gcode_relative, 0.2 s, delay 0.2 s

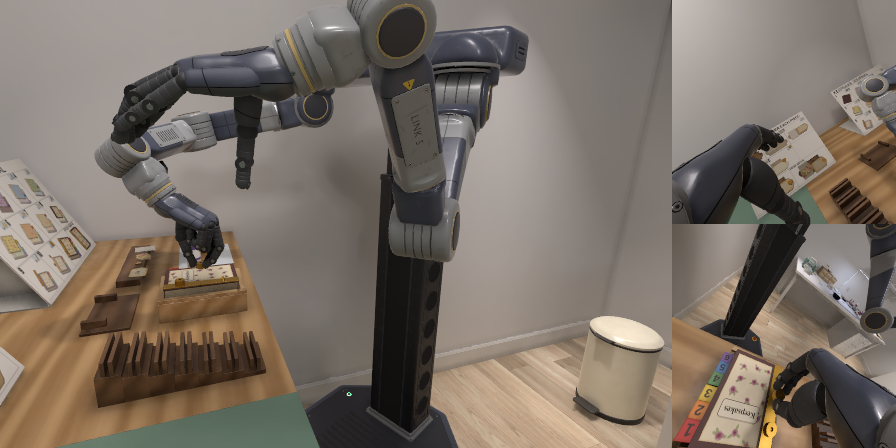R 463 -110 108, 0 0 -100, -79 62 0, 9, tips 14 33 124, 24 57 126, 6 58 125, -10 43 56, -22 42 51. L 599 177 338, 20 -45 -87, -73 52 -44, 96, tips 15 12 123, 21 -106 124, 4 -106 125, -13 -107 122, -28 -104 102. Base. Camera 781 568 371, -69 -67 -25, -70 71 2

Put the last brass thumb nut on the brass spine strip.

T1 G91 G1 X-10.7 Y11.9 Z-3.8 A0.1 B-0.2 C12.5 S0.0
